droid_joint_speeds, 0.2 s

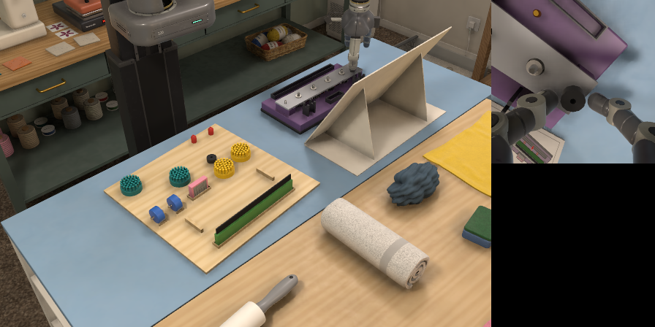R joints -87 67 -62 85 -95 -78 84, 458 487 945, 0 0 -100, -67 74 0, 32, tips 0 -29 176, 30 112 167, 0 27 178, -30 113 166. Torso joints 848. Base. Camera 1562 -632 1808, -65 41 -64, 56 83 -4

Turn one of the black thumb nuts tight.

[0.00, -0.02, 0.03, 0.02, -0.04, 0.05, -1.86, 0.78, 0.000, 0.000, 0.000, 0.000, 0.026, -0.021, 0.000, 0.005, 0.000, 0.000, 0.026, -0.020, 0.002, 0.000, 0.000, 0.00]
